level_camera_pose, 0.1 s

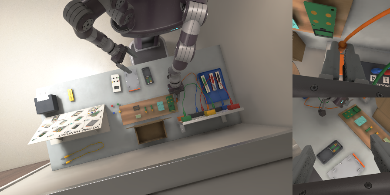R -70 1108 288, 68 63 -38, -31 -23 -92, 94. L 217 1326 105, 17 72 -68, 97 -1 24, 12. Base. Camera 1396, 1 100 9, 100 -1 0
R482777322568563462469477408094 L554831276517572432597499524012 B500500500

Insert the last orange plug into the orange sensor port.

L557830268517571432597500524000
